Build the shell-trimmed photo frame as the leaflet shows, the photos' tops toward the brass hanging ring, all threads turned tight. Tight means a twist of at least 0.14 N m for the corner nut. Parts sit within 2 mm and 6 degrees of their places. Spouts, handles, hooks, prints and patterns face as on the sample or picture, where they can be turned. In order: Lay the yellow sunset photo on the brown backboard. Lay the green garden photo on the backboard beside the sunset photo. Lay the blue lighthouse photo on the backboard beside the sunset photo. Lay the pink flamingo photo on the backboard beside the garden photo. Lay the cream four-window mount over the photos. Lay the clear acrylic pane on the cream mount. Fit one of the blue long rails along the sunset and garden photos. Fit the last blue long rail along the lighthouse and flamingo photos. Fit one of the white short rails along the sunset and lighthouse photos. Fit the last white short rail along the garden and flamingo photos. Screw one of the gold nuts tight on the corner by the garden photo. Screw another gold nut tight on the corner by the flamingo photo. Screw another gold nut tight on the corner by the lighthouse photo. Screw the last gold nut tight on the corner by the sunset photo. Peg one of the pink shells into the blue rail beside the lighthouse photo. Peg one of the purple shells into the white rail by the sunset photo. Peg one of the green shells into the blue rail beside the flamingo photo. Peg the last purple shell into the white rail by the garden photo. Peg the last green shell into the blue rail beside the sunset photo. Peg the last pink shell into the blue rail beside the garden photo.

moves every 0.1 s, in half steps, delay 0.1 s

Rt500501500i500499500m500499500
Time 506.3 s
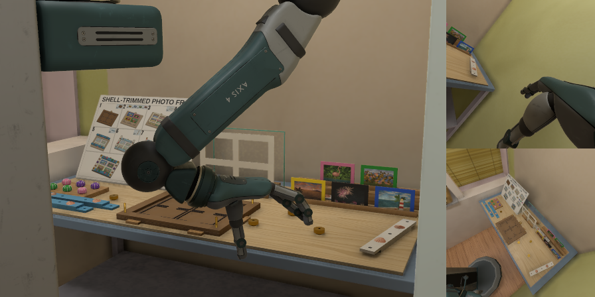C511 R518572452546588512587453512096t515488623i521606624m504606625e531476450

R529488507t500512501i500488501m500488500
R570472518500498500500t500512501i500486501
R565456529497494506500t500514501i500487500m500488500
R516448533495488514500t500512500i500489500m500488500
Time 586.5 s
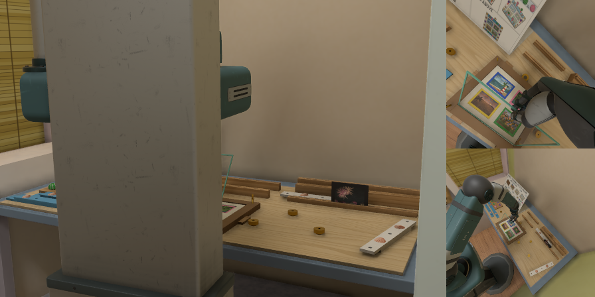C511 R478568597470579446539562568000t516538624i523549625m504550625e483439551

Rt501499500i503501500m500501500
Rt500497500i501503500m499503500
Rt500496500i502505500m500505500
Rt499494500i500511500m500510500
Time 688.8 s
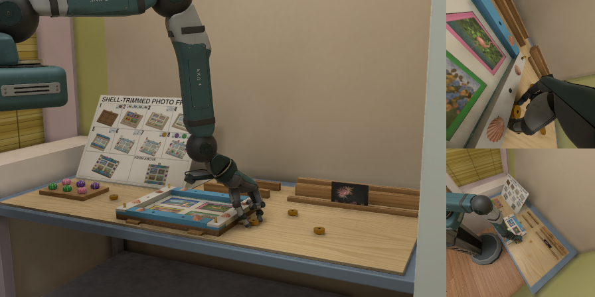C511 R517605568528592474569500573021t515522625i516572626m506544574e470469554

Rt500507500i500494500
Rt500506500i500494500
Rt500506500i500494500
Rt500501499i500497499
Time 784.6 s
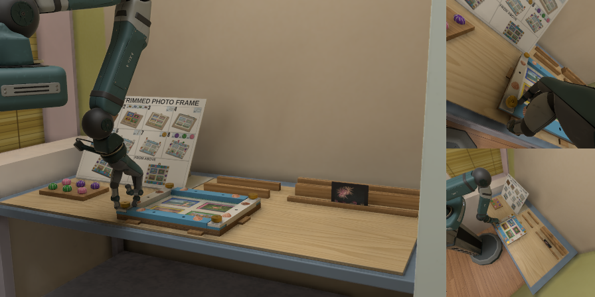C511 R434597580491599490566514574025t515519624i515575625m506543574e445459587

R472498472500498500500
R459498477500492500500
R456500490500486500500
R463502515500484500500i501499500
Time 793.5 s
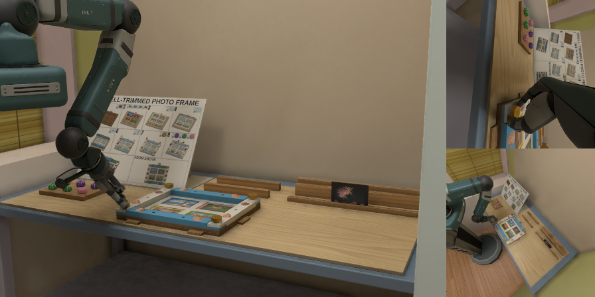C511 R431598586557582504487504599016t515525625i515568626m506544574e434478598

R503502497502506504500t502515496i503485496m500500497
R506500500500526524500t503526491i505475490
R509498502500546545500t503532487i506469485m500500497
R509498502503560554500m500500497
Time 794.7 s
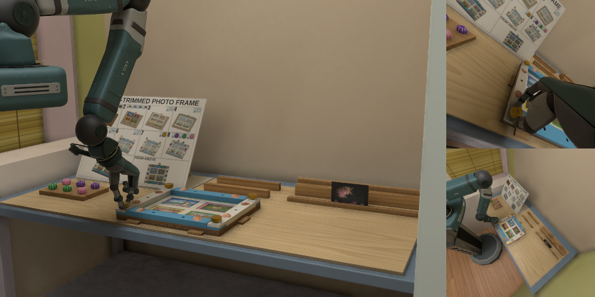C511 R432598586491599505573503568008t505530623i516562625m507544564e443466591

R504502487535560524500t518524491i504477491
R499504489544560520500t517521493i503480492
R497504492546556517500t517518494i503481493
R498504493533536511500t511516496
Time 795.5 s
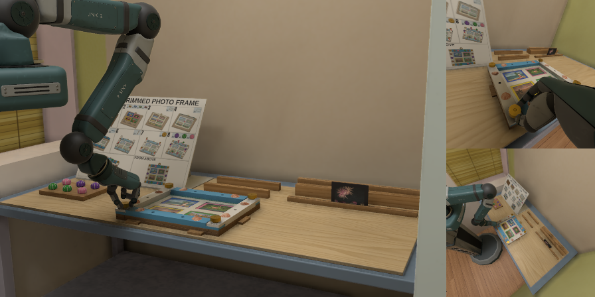C511 R432598584485587548597504522002t506538621i518565626m507545563e448482588

Rt510506499i501485495m500499502
Rt509492502i501500499m500499507
Rt507483503i500509500m500499506
R500502506501500499500t508482503i499510500m500500508
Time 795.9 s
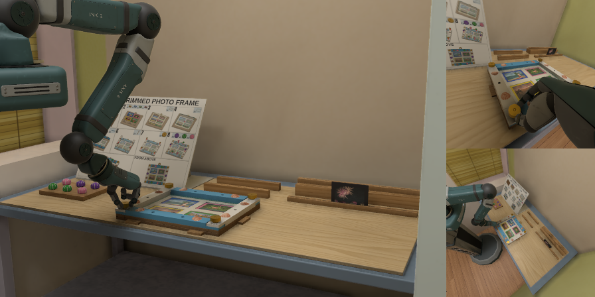C511 R432598584485587548597504522006t508533622i516565625m507544567e448482588

Rt507486502i499510501
R501500501t503495501i499509501m500500504
Rt501500500i499510501
Rt499502500
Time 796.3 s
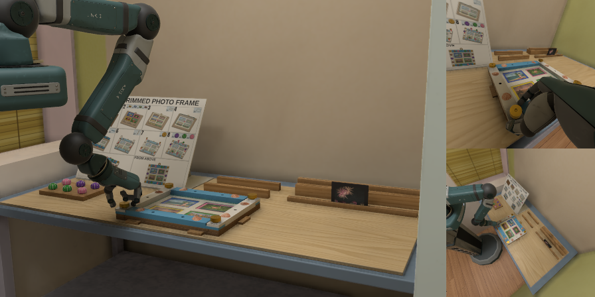C511 R432598584486586549597504522025t516518625i516572625m507544573e448482588

hold
Ri500498500
Ri500496500
R500496500i500496500
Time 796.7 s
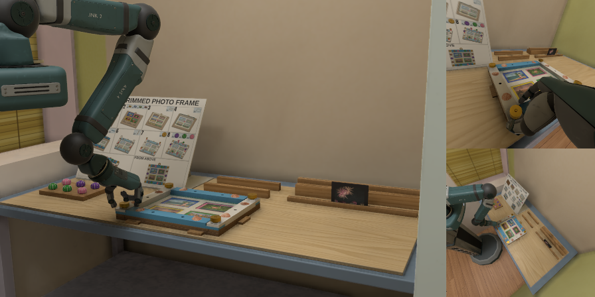C511 R433598584486586549597504522026t516519624i515577625m507544574e448482588

R500480500
R500460500
R499444501500498500500
R495438506499496499500
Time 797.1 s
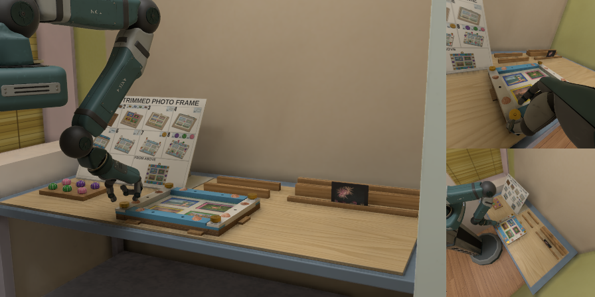C511 R433591585486586548597504522024t516519625i515574625m507544574e447475588

R483454522493482496500
R470478543488466492500
R459496555488458489500
R455502559487454488500
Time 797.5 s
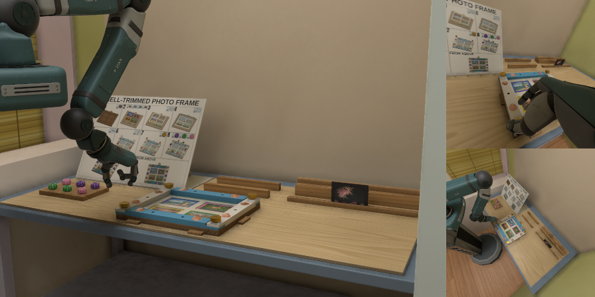C511 R427585591481590539591501541024t516519625i515574625m507544574e439464593

R454504560488454486500
R451504563488454486500
R448506564488454486500
R448504566489452485500
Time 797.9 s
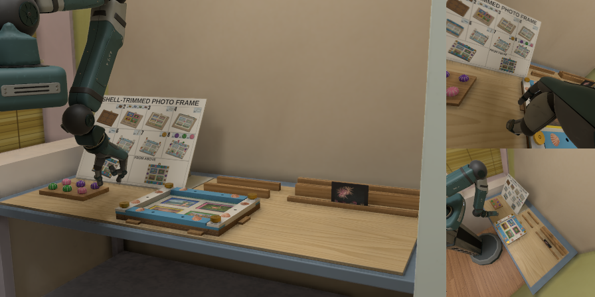C511 R419587602479594526575498566024t516519625i515574625m507544574e428459599

R447504565489454485500
R445506567489454485500
R444506568491454483500
R443506567492454482500
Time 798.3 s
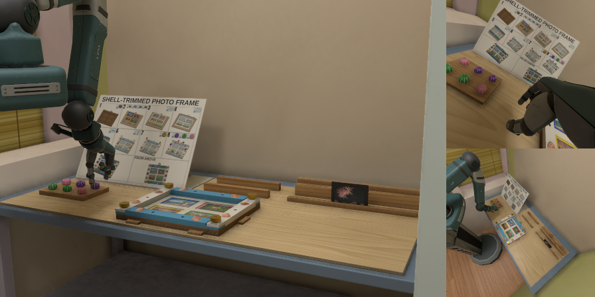C511 R407588616485598511546497589024t516519625i515574625m507544574e410452603

R441506568492454482500
R440506570492454482500
R440506570492456482500
R444508565493460483500
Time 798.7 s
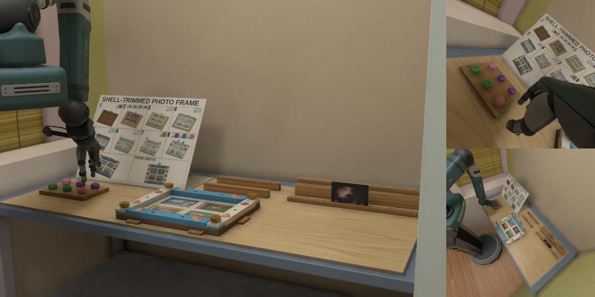C511 R396590630496600502514499599024t516519625i515574625m507544574e398450604

R460522545497472489500
R477536522500486494500
R492528506
R497512500
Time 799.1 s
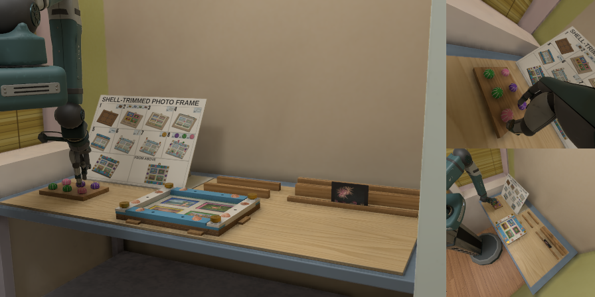C511 R391595636502600500501500600024t516519625i515574625m507544574e393453606

R499500499500500500500
hold
hold
hold
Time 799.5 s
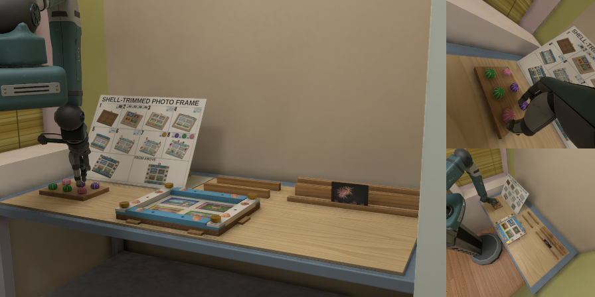C511 R390595636502600500500500600024t516519625i515574625m507544574e393454606

hold
hold
R499500499
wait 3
R500512500
R500526500
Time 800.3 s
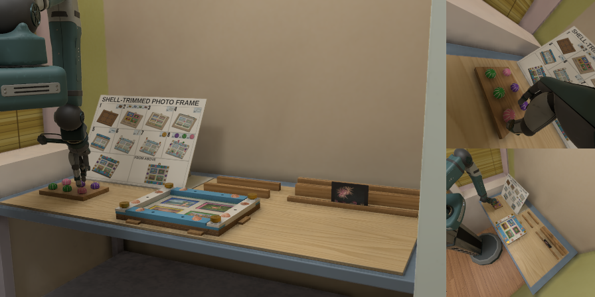C511 R390595636502600500500500600024t516519625i515574625m507544574e393455607

R499534501
R499530501
R500518500
hold
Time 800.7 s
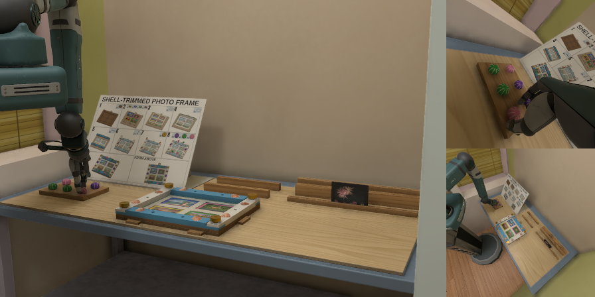C511 R390601636502600500500500600024t516519625i515574625m507544574e393460608

hold
hold
R499500499t499505500i500495500
hold
Rt500505500i500495500
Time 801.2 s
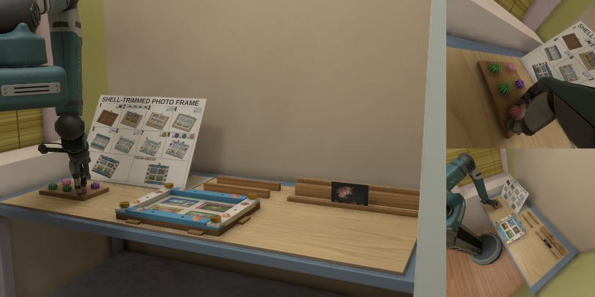C511 R390602636502600500500500600019t515523625i515571626m507544574e393461608

Rt500505500i500494500
Rt500505500i500494500
Rt500505500i500494500
Rt501504499i501496499
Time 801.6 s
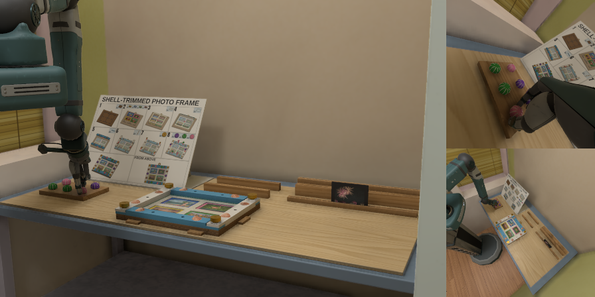C511 R390602636502600500500500600013t515527625i515566626m507544574e393461608

Rt501510497i502489497m500500498
Rt502517495i503483494m500500497
Rt501518494i502482494m500500497
Rt501519494i502482494m500500497
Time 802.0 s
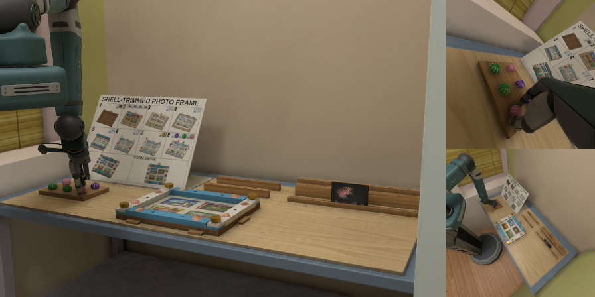C511 R390602636502600500500500600012t515528624i516565625m507544572e393461608

Rm500500497
Rm500500497
Rm500500497
hold
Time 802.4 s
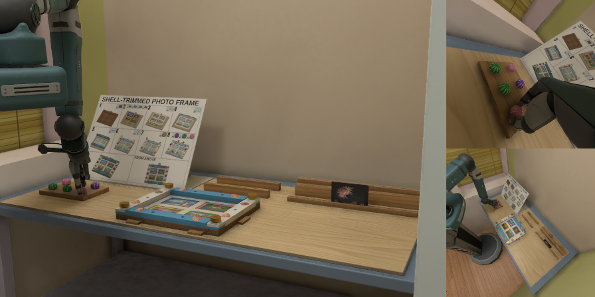C511 R390602636502600500500500600011t515528624i515565625m507544568e393461608

R503488500m500500497
R504470498
R528458496500506500500m500500497
R569460489501518499500
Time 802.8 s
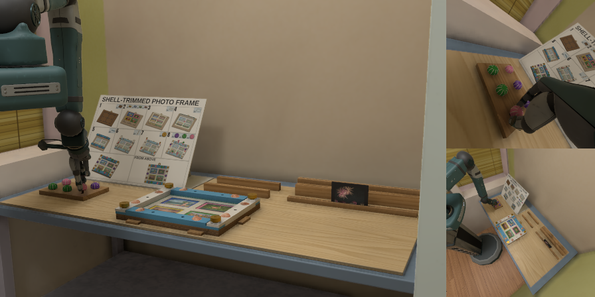C511 R392597636502600500502500600011t515528624i515565625m507544564e394456607

R605468485501526499500
R625474481500532500500m500501499
R629478479500534500500
R632480479501534499500
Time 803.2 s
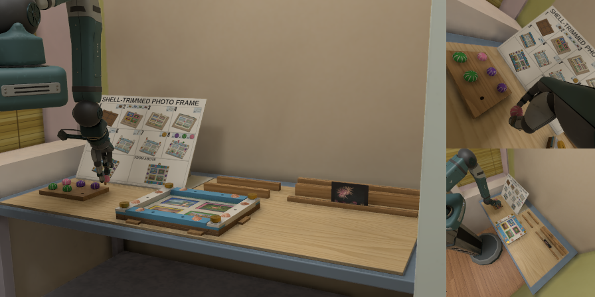C511 R412592633502600500520500598012t515528624i515565625m507544563e406452604

R635484479501532499500
R636488477500532497500
R638494476500530497500
R636500475500530497500
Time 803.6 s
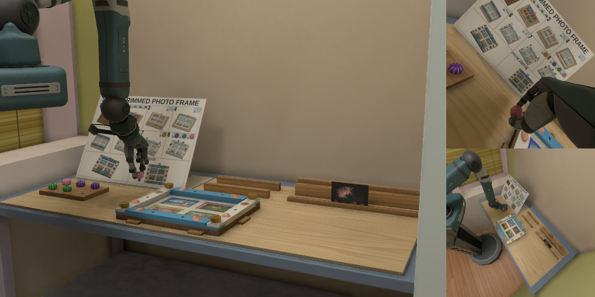C511 R438589629503600500542499591012t515528624i515565625m507545563e424448597

R635504476501530499500
R635506476501528499500
R624508479500524497500
R604510480500518497500
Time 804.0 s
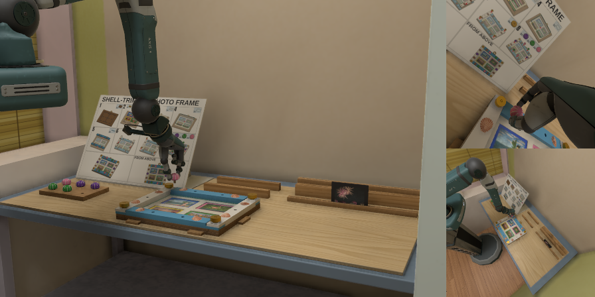C511 R468590624503600500561498579012t515528624i515565625m507545563e441451587

R570514485501512499500
R535520491
R511520497500502500500
hold
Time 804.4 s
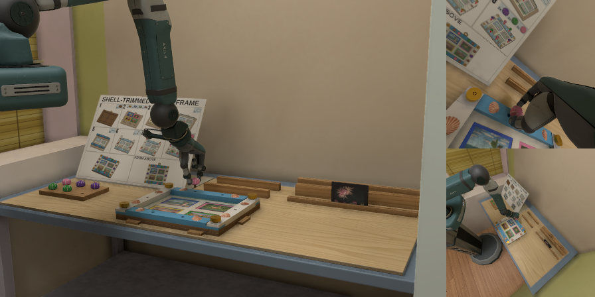C511 R477593623504600500565498576012t515528624i515565625m507545563e446455585

hold
hold
hold
R499500501
R497504503
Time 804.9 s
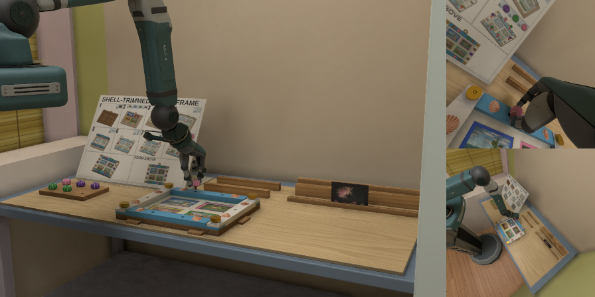C511 R477594623504600500565498576012t515528624i515565625m507545563e446456585

R499508501
R499510499
R500508500
R500506500
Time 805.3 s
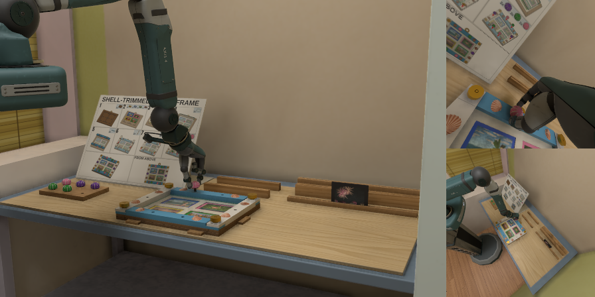C511 R477595623504600500565498576012t515528624i515565625m507545563e446457585

hold
R500504500
hold
R500504500
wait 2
R500500500
R500496500
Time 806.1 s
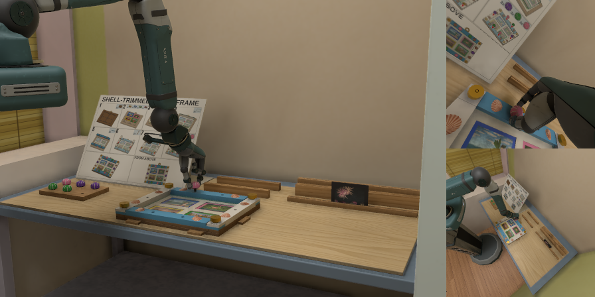C511 R477595623504600500565498576012t515528624i515565625m507545563e446457585

R499494501
hold
hold
R500502500
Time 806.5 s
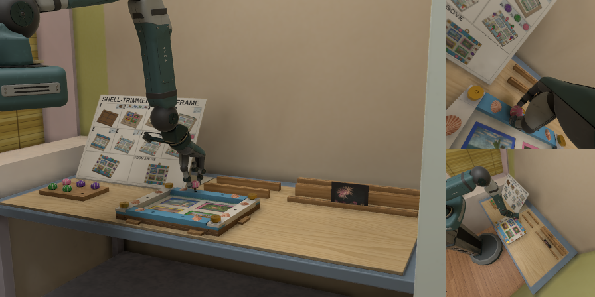C511 R477595623504600500565498576012t515528624i515565625m507545563e446457585

R500504500
R500506500
R500506500
hold
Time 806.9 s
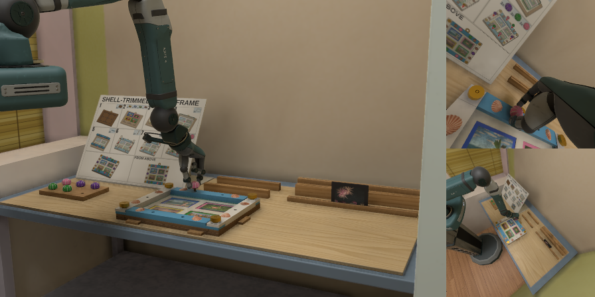C511 R477595623504600500565498576012t515528624i515565625m507545563e446457585

R500504500
hold
hold
R500498500
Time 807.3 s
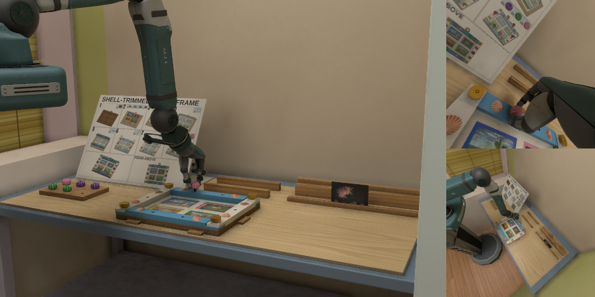C511 R477596623504600500565497576012t515528624i515565625m507545563e446458585

R500494500
R501494499
R501494499
R501498499
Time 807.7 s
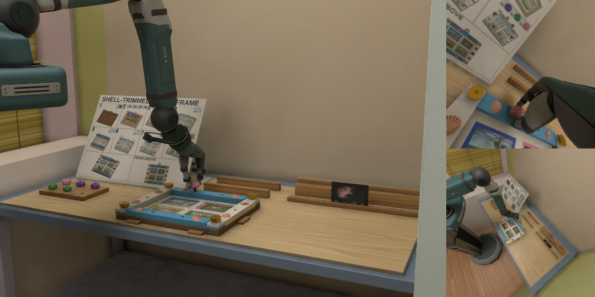C511 R477595623504600500565498576012t515528624i515565625m507545563e446457585

R501502501
R500504500
R500506500
R500506500
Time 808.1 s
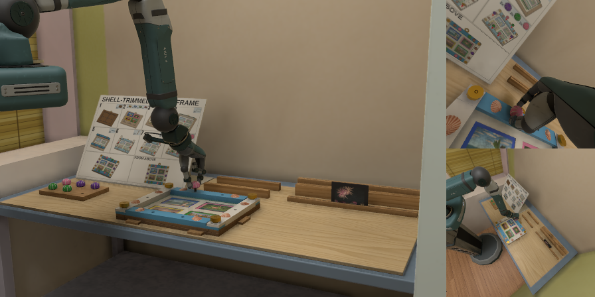C511 R477595623504600500565498576012t515528624i515565625m507545563e446457585

hold
hold
R500498500
R500494500
R500494500
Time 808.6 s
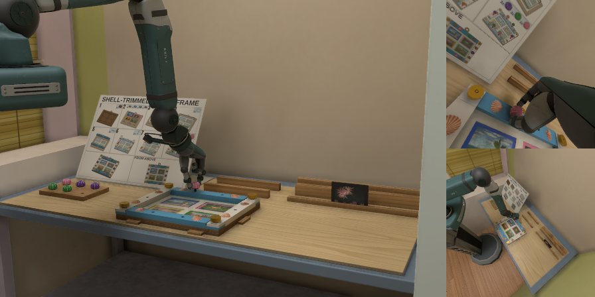C511 R477595623504600500565498576012t515528624i515565625m507545563e446457585

hold
hold
hold
R500504500
R500506500
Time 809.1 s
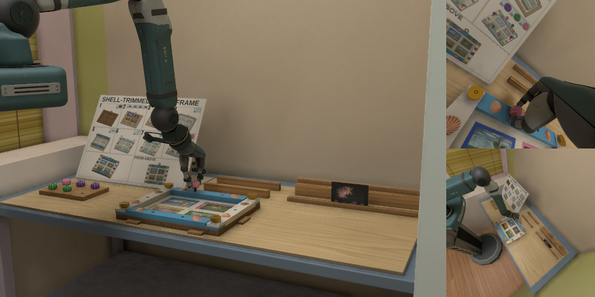C511 R477595623504600500565498576012t515528624i515565625m507545563e446457585

R500506500
R501504499
hold
hold
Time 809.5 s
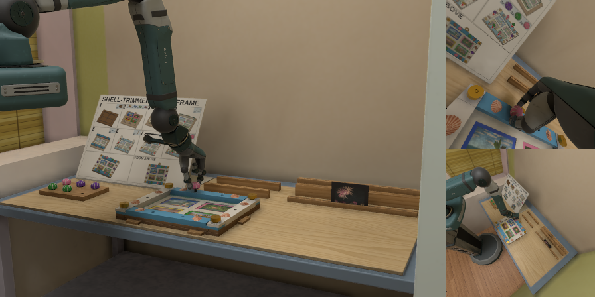C511 R477596623504600500565497576012t515528624i515565625m507545563e447458585

hold
R500498500
R500494500
R500494500
hold
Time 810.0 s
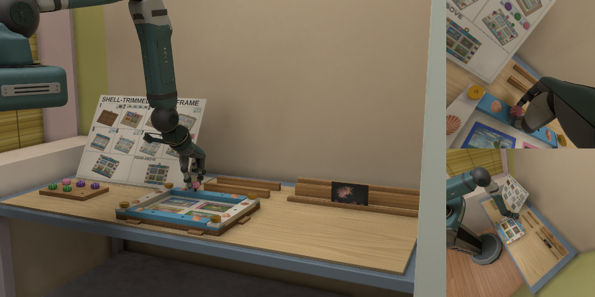C511 R477595623504600500565498576012t515528624i515565625m507545563e446457585

hold
hold
R500504500
R500506500
R500506500
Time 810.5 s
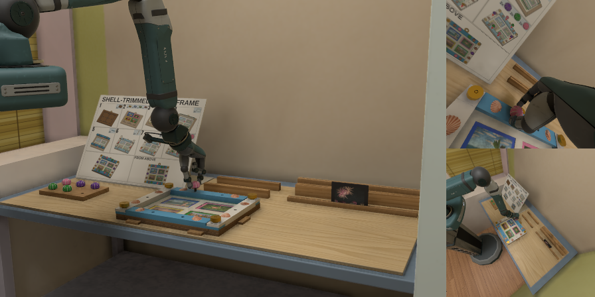C511 R477595623504600500565498576012t515528624i515565625m507545563e446457585

R500504500
hold
Rt503518495i503482494
hold
hold
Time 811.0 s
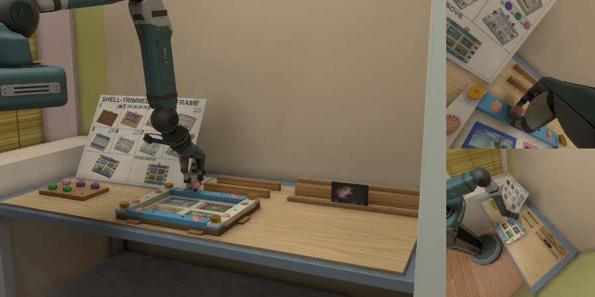C511 R477596623504600500565497576012t515528624i515565625m507545563e446458585

R499506499
R499508499
R499508499
hold
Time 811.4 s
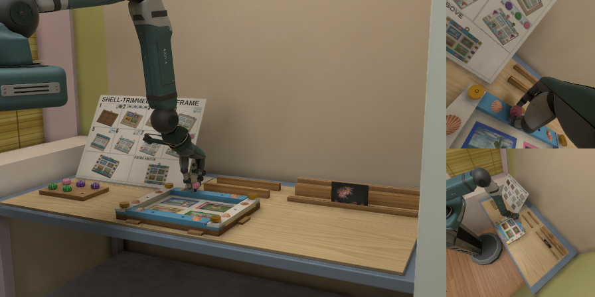C511 R477596623504600500565497576012t516528624i515565625m507545563e447458585

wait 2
Rt502527491i505474490
R499510499t502530489i505471488
R499512499i502470487
R499512499t507530489
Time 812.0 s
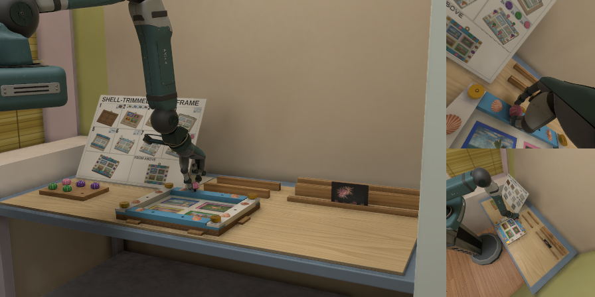C511 R477596623504600500565497576010t513529624i522564626m507545563e447458585

R499514499
hold
hold
R500512497t509530488i502471487
